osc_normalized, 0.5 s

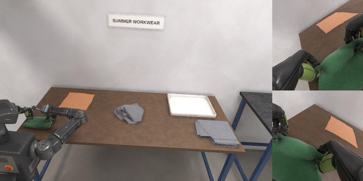R 485 -2 25, -6 21 -98, 100 1 -6, 5, tips 18 41 122, 23 61 125, 4 61 125, -13 57 122, -28 58 109. L 488 148 33, 4 -18 -98, -100 6 -5, 5, tips 18 -41 123, 20 -63 127, 5 -59 126, -13 -51 121, -28 -53 109. Base. Camera -759 -790 1154, 85 5 -52, 8 -100 5

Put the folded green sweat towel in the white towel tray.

[0.003, 0.003, 0.100, 0.004, -0.012, -0.001, 1.00, 0.002, 0.008, -0.004, 0.001, 0.003, 0.004, 0.001, -0.019, 0.003, -0.001, -0.012, -0.004, -0.001, -0.007, 0.000, 0.001, 0.004, 0.061, 0.000, 0.000, 0.000, 1.00, 0.000, 0.000, 0.000, 0.000, 0.000, 0.000, 0.000, 0.000, 0.000, 0.000, 0.000, 0.000, 0.000, 0.000, 0.000, 0.000, 0.000, 0.000]
